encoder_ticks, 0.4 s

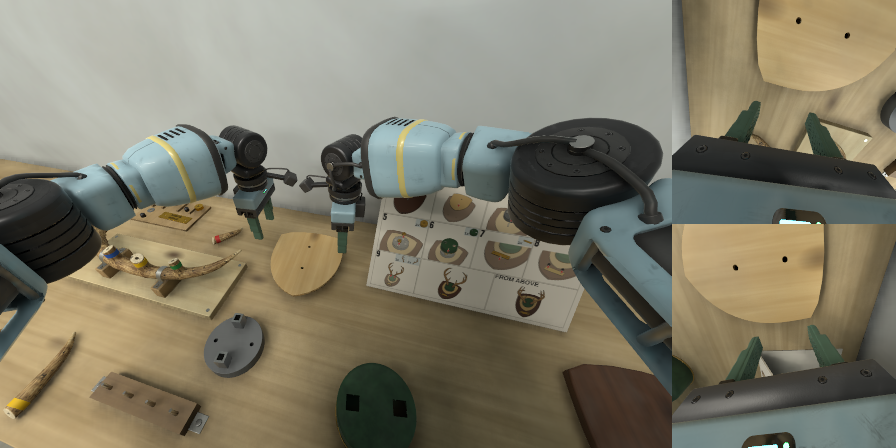R joints 123 1 -118 59 -65 73 -35, 590 -18 949, 0 0 -100, 100 -8 0, 65. L joints 111 22 -93 60 91 -87 -62, 632 184 951, 0 0 -100, -99 16 0, 64. Torso joints 445. Base. Head 0 42. Camera 176 0 1365, 74 0 -67, 0 -100 0
3452,2063,710,2716,1309,2884,1654,65,3316,2297,990,2727,3086,1058,1347,64,445,0,0,2048,2047,2526

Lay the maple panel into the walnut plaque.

3428,2050,700,2678,1306,2873,1690,64,3296,2295,988,2724,3072,1079,1346,64,445,0,0,2048,2048,2526
